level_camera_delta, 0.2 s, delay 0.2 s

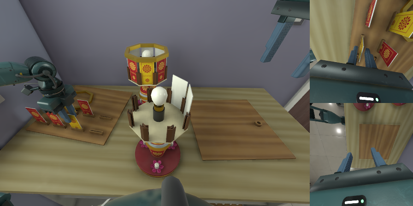R 249 110 243, 0 100 0, -27 0 96, 56. L -338 389 358, 0 100 0, 20 0 98, 22. Base. Head 6 41. Camera 482, 0 66 75, 100 0 0

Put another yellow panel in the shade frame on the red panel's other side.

L500500500500500500478 B500500500 E500500
